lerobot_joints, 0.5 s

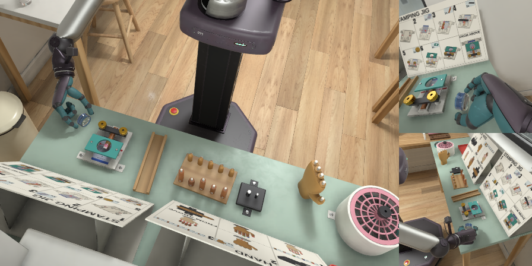R joints 104 100 57 76 -13 43 -45, 406 -327 24, 24 73 -64, 95 -31 0, 32, tips 15 14 124, 15 79 126, 6 44 74, -10 40 66, -21 39 60. Torso joints 746. Base. Camera 909 142 942, -53 -10 -84, -29 95 7
{"j1.pos": 103.6, "j2.pos": 99.8, "j3.pos": 57.3, "j4.pos": 76.4, "j5.pos": -13.3, "j6.pos": 42.6, "j7.pos": -44.6, "grip.pos": 33, "thumb_x.pos": 14.7, "thumb_y.pos": 14.4, "thumb_z.pos": 124.3, "index_x.pos": 15.2, "index_y.pos": 78.9, "index_z.pos": 125.5, "middle_x.pos": 6.4, "middle_y.pos": 43.6, "middle_z.pos": 74.1, "ring_x.pos": -9.9, "ring_y.pos": 40.0, "ring_z.pos": 66.0, "little_x.pos": -20.9, "little_y.pos": 38.7, "little_z.pos": 59.9, "t1.pos": 746.3, "forward.pos": 0.0, "left.pos": 0.0, "turn_left.pos": 0.0}

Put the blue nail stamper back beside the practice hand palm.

{"j1.pos": 103.5, "j2.pos": 99.9, "j3.pos": 57.3, "j4.pos": 76.3, "j5.pos": -13.3, "j6.pos": 42.6, "j7.pos": -44.6, "grip.pos": 8, "thumb_x.pos": 14.7, "thumb_y.pos": 26.4, "thumb_z.pos": 124.3, "index_x.pos": 15.2, "index_y.pos": 67.0, "index_z.pos": 125.5, "middle_x.pos": 6.4, "middle_y.pos": 43.6, "middle_z.pos": 74.2, "ring_x.pos": -10.0, "ring_y.pos": 40.1, "ring_z.pos": 65.6, "little_x.pos": -20.6, "little_y.pos": 38.6, "little_z.pos": 59.9, "t1.pos": 746.4, "forward.pos": 0.0, "left.pos": 0.0, "turn_left.pos": 0.0}
